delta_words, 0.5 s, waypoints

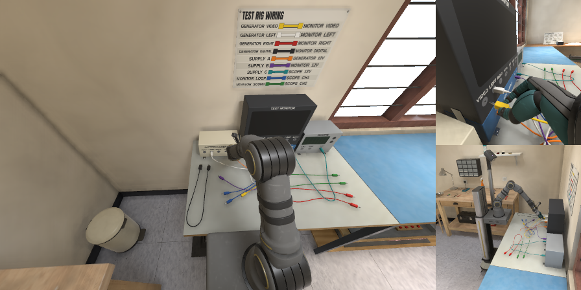R 175 583 574, -2 66 75, 100 0 2, 1, tips 13 28 104, 14 47 105, 6 38 53. Base. Head -3 45. Camera 718, 0 71 71, 100 0 0

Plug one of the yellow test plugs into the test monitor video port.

R right 1 down 1 away 9 tipnear 3 close 1t503517494i503484492 B500500500 E499500
